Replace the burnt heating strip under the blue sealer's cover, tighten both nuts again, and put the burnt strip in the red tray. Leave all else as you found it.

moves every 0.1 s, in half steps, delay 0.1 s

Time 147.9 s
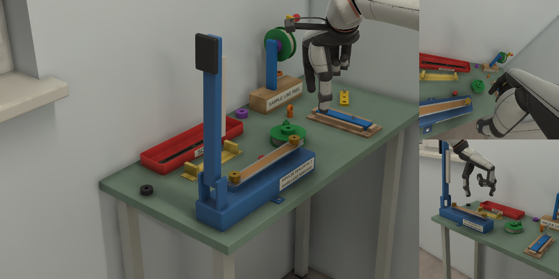C527 R554655601500600501488499599052t521516676i521617678m509561606r486557594l470556585e610590476

hold
hold
hold
hold
hold
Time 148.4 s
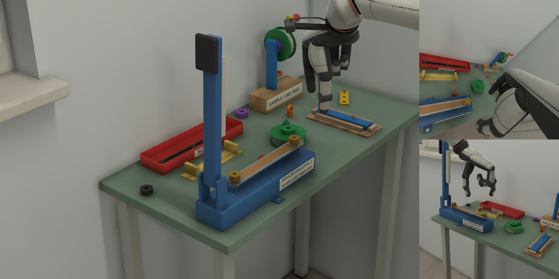C527 R554655601500600501488499599052t521516676i521617678m509561606r486557594l470556585e610590476

done
